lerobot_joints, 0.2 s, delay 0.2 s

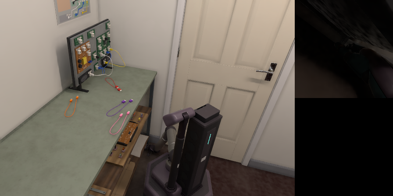R joints 38 97 17 68 -71 -59 7, 656 -81 -20, 61 29 -74, 66 33 67, 31, tips 69 88 87, 32 129 110, 5 138 116, -21 130 111, -46 109 96. Torso joints 12. Base. Camera -660 954 1667, 64 -55 -53, -62 -78 7
{"j1.pos": 37.9, "j2.pos": 97.3, "j3.pos": 17.0, "j4.pos": 68.4, "j5.pos": -71.2, "j6.pos": -58.7, "j7.pos": 6.9, "grip.pos": 32, "thumb_x.pos": 69.1, "thumb_y.pos": 87.8, "thumb_z.pos": 86.6, "index_x.pos": 32.0, "index_y.pos": 128.8, "index_z.pos": 110.4, "middle_x.pos": 5.4, "middle_y.pos": 137.9, "middle_z.pos": 116.1, "ring_x.pos": -20.8, "ring_y.pos": 130.4, "ring_z.pos": 110.6, "little_x.pos": -45.8, "little_y.pos": 109.4, "little_z.pos": 96.4, "t1.pos": 12.0, "forward.pos": 0.0, "left.pos": 0.0, "turn_left.pos": 0.0}

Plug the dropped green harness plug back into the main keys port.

{"j1.pos": 37.1, "j2.pos": 97.8, "j3.pos": 17.4, "j4.pos": 67.1, "j5.pos": -71.1, "j6.pos": -58.5, "j7.pos": 7.6, "grip.pos": 32, "thumb_x.pos": 69.1, "thumb_y.pos": 87.9, "thumb_z.pos": 86.5, "index_x.pos": 32.1, "index_y.pos": 128.9, "index_z.pos": 110.3, "middle_x.pos": 5.3, "middle_y.pos": 137.9, "middle_z.pos": 116.0, "ring_x.pos": -21.3, "ring_y.pos": 130.1, "ring_z.pos": 110.5, "little_x.pos": -46.0, "little_y.pos": 109.6, "little_z.pos": 96.3, "t1.pos": 12.0, "forward.pos": 0.0, "left.pos": 0.0, "turn_left.pos": 0.0}
